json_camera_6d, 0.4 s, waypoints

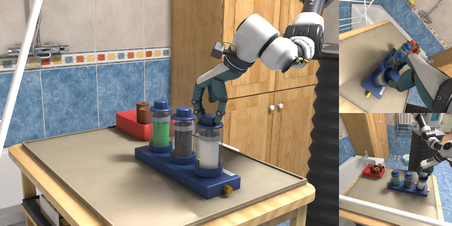R 97 7 968, -1 97 25, -70 -18 69, 32, tips 16 23 124, 24 70 126, 6 71 126, -10 43 56, -22 41 51. Base. Camera 1244, 0 -97 -25
{"arm": {"position": [0.097, 0.007, 0.968], "rotation": [-0.715, 0.171, -0.678, -0.699, -0.183, 0.691], "gripper": 0.032, "thumb": [0.016, 0.023, 0.124], "index": [0.024, 0.070, 0.126], "middle": [0.006, 0.071, 0.126], "ring": [-0.010, 0.043, 0.056], "little": [-0.022, 0.041, 0.051]}, "base": [0.000, 0.000, 0.000]}

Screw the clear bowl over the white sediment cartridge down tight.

{"arm": {"position": [0.100, 0.008, 0.969], "rotation": [-0.268, 0.247, -0.931, -0.963, -0.067, 0.260], "gripper": 0.050, "thumb": [0.015, 0.015, 0.124], "index": [0.024, 0.080, 0.126], "middle": [0.006, 0.081, 0.125], "ring": [-0.010, 0.042, 0.058], "little": [-0.022, 0.040, 0.052]}, "base": [0.000, 0.000, 0.000]}
